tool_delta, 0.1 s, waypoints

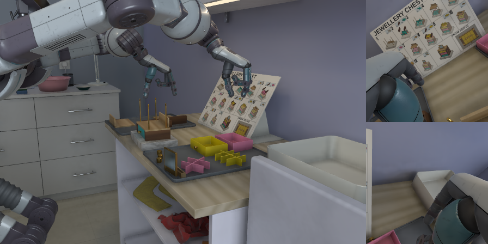R 197 166 1177, 5 100 -2, 88 -5 -48, 11, tips 22 36 153, 23 80 155, 9 54 93. L -97 202 1394, 2 100 0, -91 2 -42, 77, tips 22 8 153, 22 -124 154, 9 -54 93. Base. Camera 388, 0 23 97, 100 0 0

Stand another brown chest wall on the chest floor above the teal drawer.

R500500500499499500500t500500500i500500500m500500500 L419483581500500496501t499501501i500500500m500500500 B500499500
